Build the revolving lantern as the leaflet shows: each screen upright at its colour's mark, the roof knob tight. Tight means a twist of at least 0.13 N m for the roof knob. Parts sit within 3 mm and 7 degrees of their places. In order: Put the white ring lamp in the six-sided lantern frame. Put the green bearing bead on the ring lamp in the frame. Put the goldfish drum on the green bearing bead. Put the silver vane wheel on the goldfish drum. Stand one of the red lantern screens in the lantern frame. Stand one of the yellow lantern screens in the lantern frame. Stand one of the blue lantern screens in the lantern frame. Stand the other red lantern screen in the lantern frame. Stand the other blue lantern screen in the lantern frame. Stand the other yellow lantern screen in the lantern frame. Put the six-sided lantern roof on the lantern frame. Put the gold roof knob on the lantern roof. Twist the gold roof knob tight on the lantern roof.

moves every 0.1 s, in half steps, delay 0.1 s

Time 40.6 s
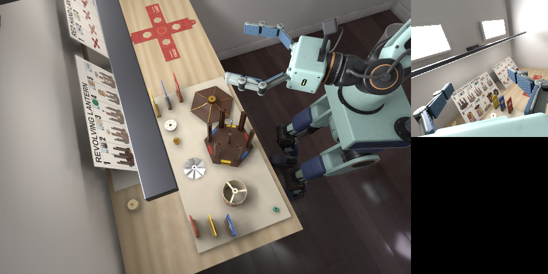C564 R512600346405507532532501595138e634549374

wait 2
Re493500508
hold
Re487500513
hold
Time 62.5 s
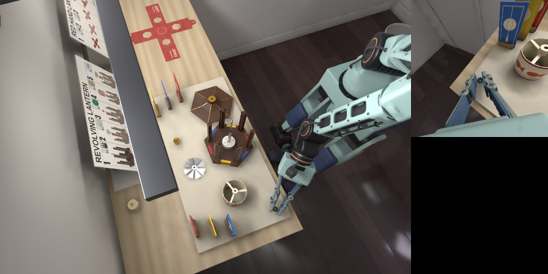C564 R552707281470569434409500541016e603576318

R444422527500508500500
R445426540500508500500
R445428549500510500500
R446434558500510500500
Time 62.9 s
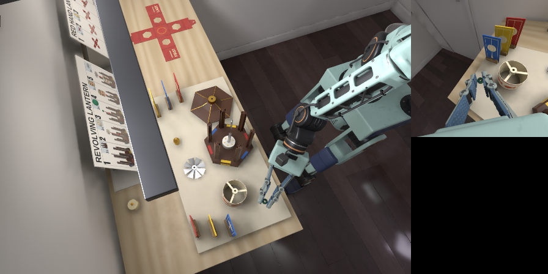C564 R540690286467569436411500546016e604563335

R450438564500510500500
R452440571500510500500
R455444573500510500500
R456446575500508500500
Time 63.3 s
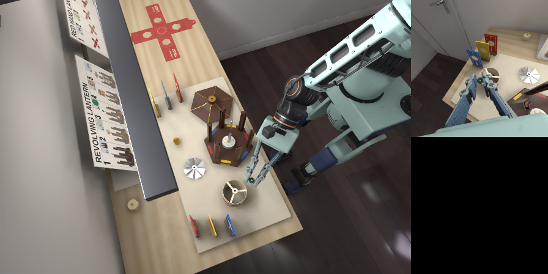C564 R529676300462569439415500553016e605555351

R457448580500508500500
R461452586500510500500
R466456588500510500500
R472462590500508500500
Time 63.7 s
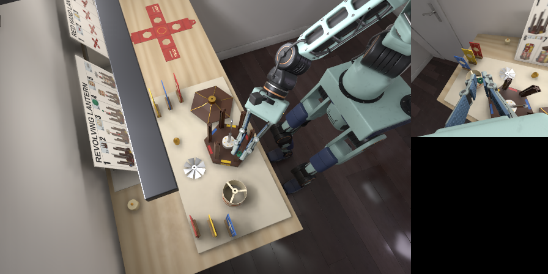C564 R519664317458569441419500558017e609551363

R476468590500506500500
R487480579500504500500
R502492559500504500500
R507500535500502500500
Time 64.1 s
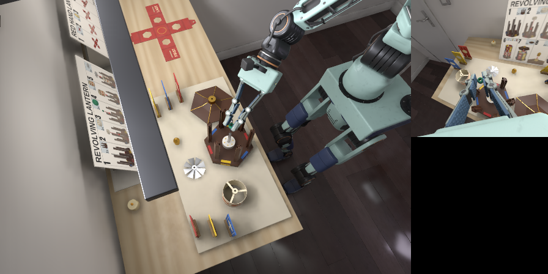C564 R514657336455569443422500562017e611550370

R507504516
R505504504
R504502502
hold
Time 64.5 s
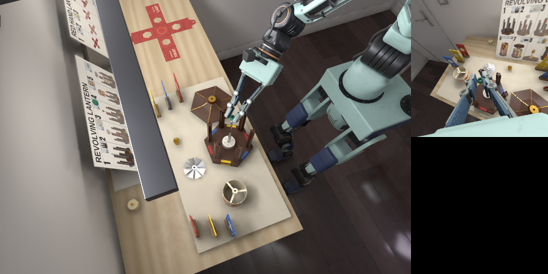C564 R516658341455569444422500563016e612550372

hold
hold
R499504502
R498506504
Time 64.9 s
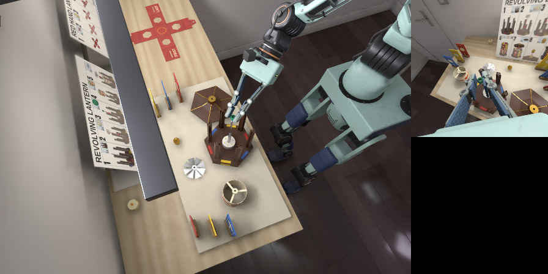C564 R516658341455569444422500563016e612550372

R498510504
R499512502
R500512500
R500510500
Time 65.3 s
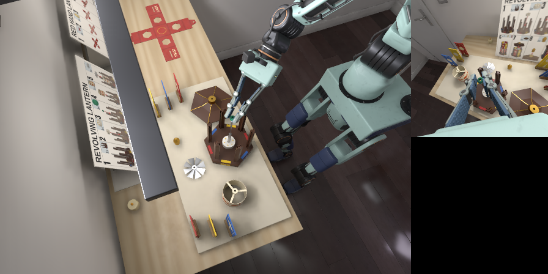C564 R516660342455569444422500563016e610550371

R502508501
R500508500e494502489
Re497502490
hold
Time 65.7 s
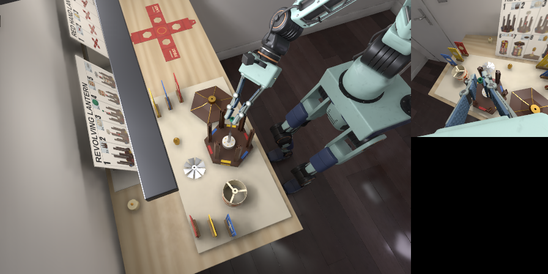C564 R516662342455569443422500563016e608551369

hold
hold
R500512500
R500526500
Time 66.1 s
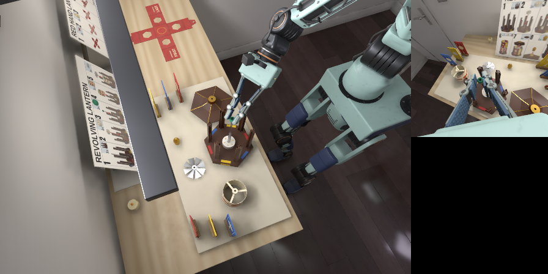C564 R516662342454569444422500563016e608551369

R498534499
R498536499
R500538500
R500542500
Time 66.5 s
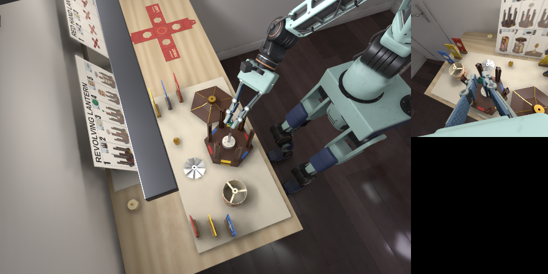C564 R515670342455569444422500563016e602553364

R500548500
R500550500502500501500
R500546500
R499540502e460526471
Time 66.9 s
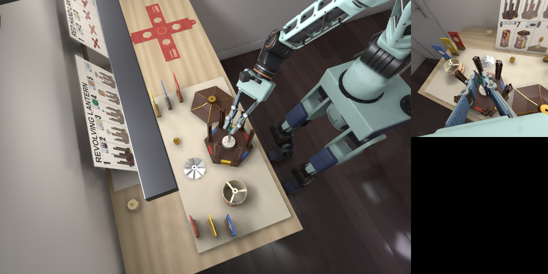C564 R515680341454569444422500563016e592558358

R500526500
R500516500
hold
R500504500500500500510
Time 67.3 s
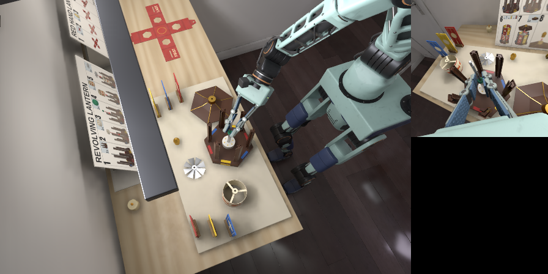C564 R515685342455569444422500563016e586562354

hold
hold
hold
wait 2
R500482500
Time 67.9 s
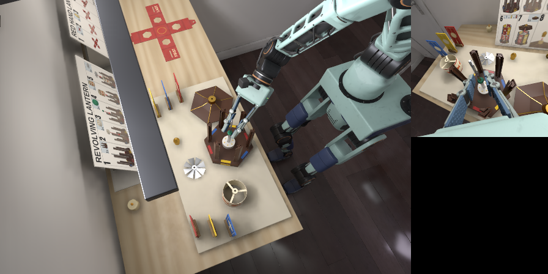C564 R515686342454569444422500563026e585563353

R500464500
R502450501
R500442500
R499434497
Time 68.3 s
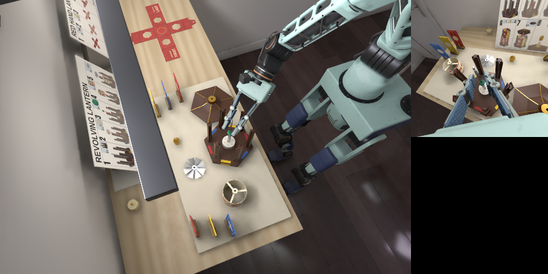C564 R516679342454569444422500563027e592558357

R500424494498500499510
R502412486
R502412473500500500524
R506436453
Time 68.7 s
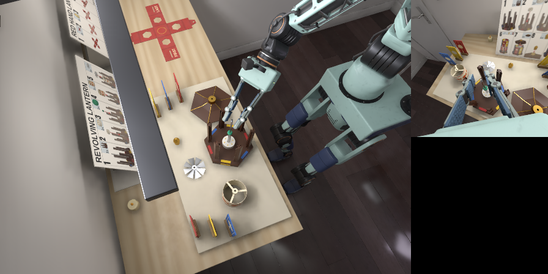C564 R515662340454569444422500563034e608551368

R507466436500500500521
R506504421
R508534412498500499529
R509558415
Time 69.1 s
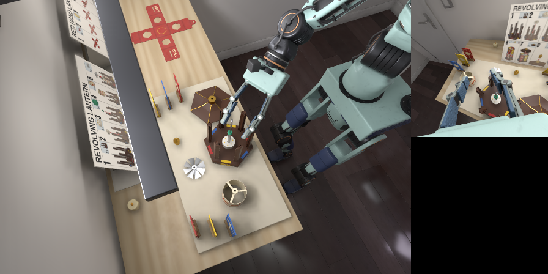C564 R517654327454569444423500563067e616549374

R508568421500500500521
R508574428e458526412
R506578433
R504582437
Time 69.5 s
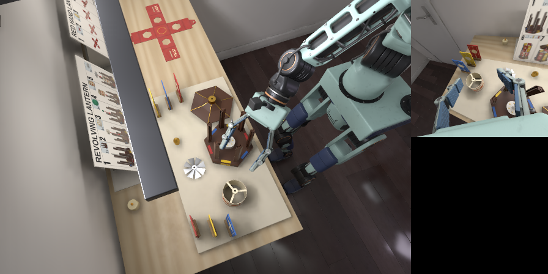C564 R519668309455570444423501563096e608553358

R501580444
R500572457
R499556470
R498534484
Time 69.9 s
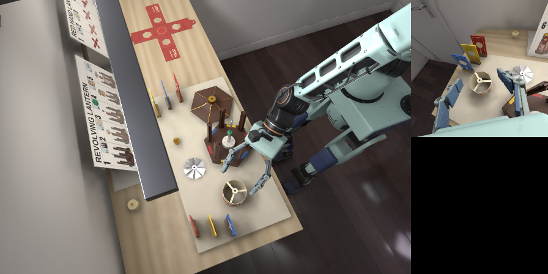C564 R520685297455570444422501563096e600562339

R499518493
R501508498
R500504500
hold
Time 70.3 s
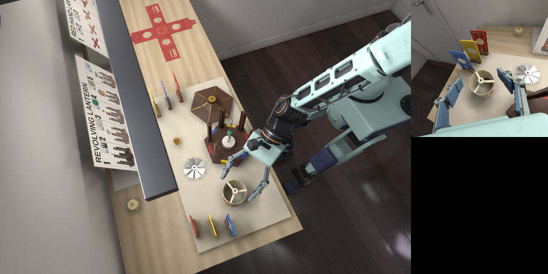C564 R520690295455569444423501563096e598566333

hold
hold
R497516497
R495530491
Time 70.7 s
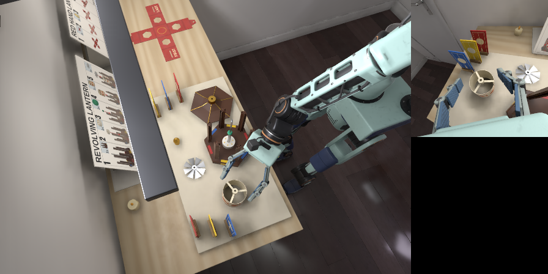C564 R520690295455569444423501563096e597566333

R495538491
R495538496
R496528498499500502500
R498518499
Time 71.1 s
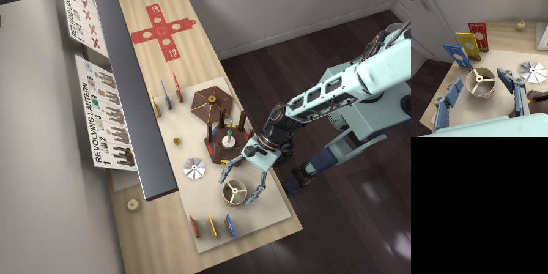C564 R519699293455569444422501563096e594573327

R500508500
R500504500
hold
R500500500500500500474
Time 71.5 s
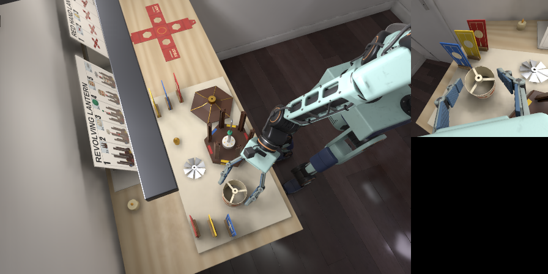C564 R519700293454569444422500563096e592575325

hold
hold
hold
hold
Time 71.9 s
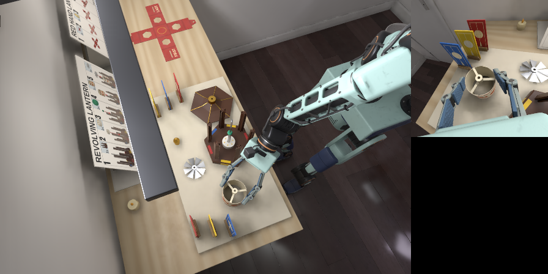C564 R518700293454569444422500563077e592575325

hold
hold
R500502500500500500492
hold
hold
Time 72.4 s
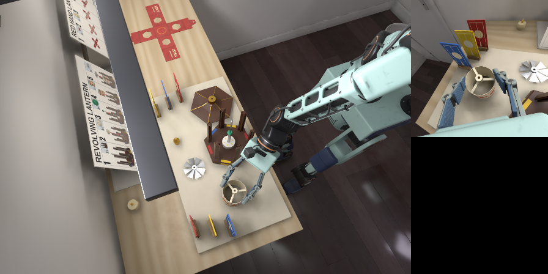C564 R519700293454569444422500563076e592575325

hold
R500502500500500500504
hold
hold
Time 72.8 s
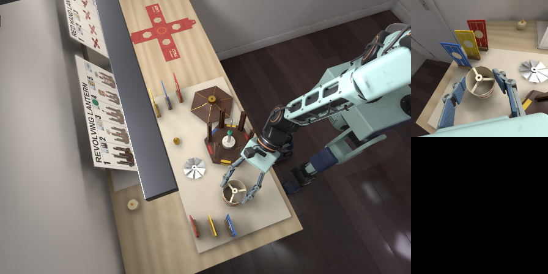C564 R519700293454569444422500563074e592575325

R500482500500498500500
R502460501500496500500
R501430507501490498500
R501410513501486498500
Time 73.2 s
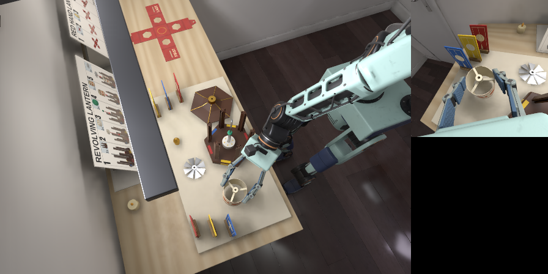C564 R519694293456569443421500561074e594572328

R496402524500482500500
R497400533498480499500
R497400544498478499500
R496406552500476500500e529468568
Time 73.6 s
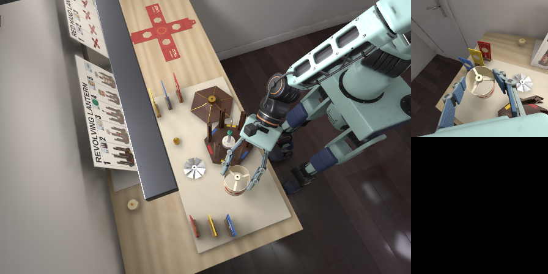C564 R518673299464569437413500550074e600559347

R495412561500476500500e522478552
R496420568501476498500
R494424579501476498500
R494432584500476500500
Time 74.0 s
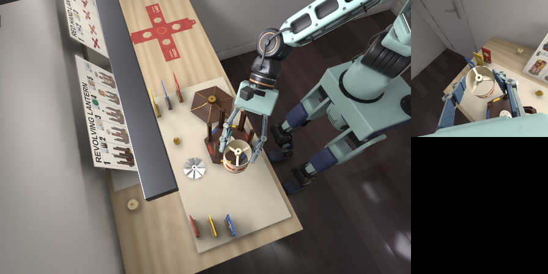C564 R517654313475569432406500534074e605553360

R494442588498478499500
R495454593498480499500
R492474588500484500500
R494496573501488498500
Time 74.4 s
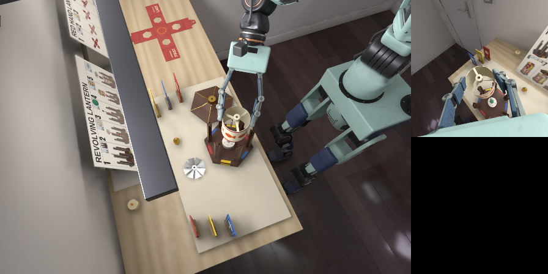C564 R516642333485569429402499520074e603552366

R496524546
R498544521
R498554504
R500556500e469518481
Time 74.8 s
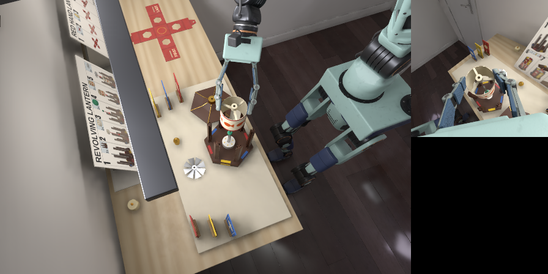C564 R515648342489569428401500516074e595555365

R500556500
R500550500
R499534502
R500522500
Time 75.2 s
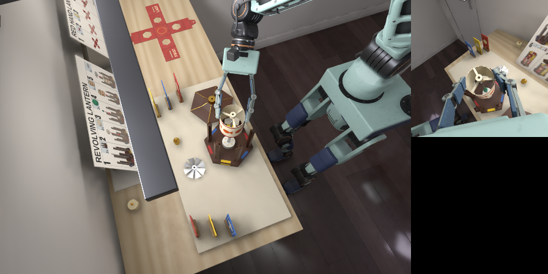C564 R515659342489569428401500516074e588559362

R501510498
R500504500
hold
R500500500
hold
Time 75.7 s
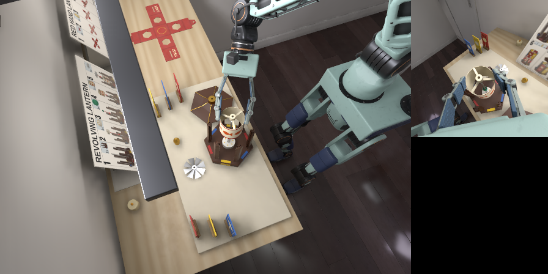C564 R515662341489569429401500516074e586560361

hold
R500504500
R499506502
R499510502
R500512500
R500512500
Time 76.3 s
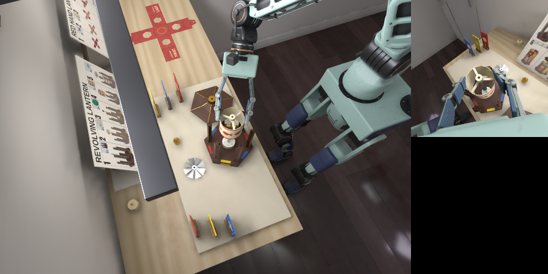C564 R515663342489569429401500516074e585561361

R500510500
R500508500
R500506500
R500504500
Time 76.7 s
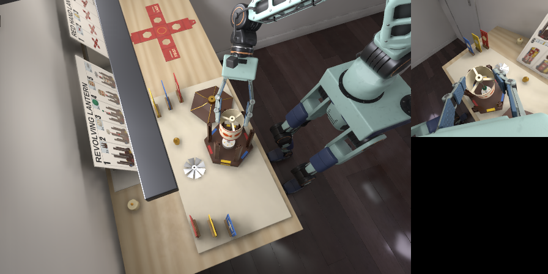C564 R515665342489569429401500516074e584562361

hold
hold
hold
R500514500
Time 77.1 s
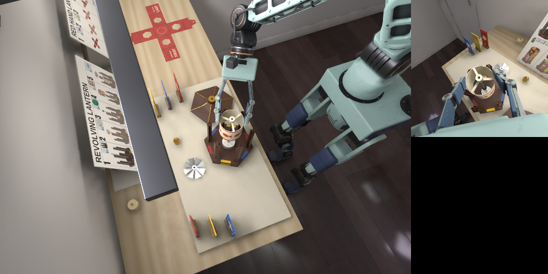C564 R515666342489569429401500516074e583562360

R500528500
R500536500
R500540500
R500546500
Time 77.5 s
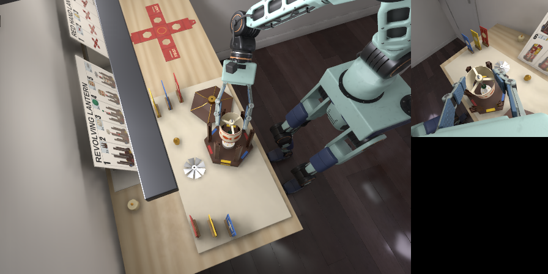C564 R515672342489569428401500516074e580564360

R500548500e470524488
R500548500e470526488
R500546500e471524491
R500534500
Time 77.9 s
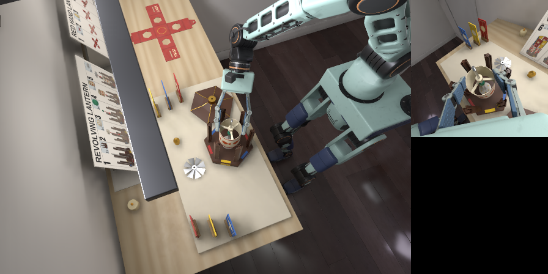C564 R515682342489569428401501516074e573569358

R500518500
R500508500
R500504500502500501510
R500502500500500500509
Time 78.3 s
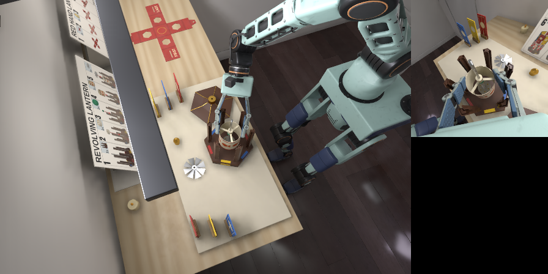C564 R515686342489569428401500516074e570572357

hold
hold
hold
hold
R500482500
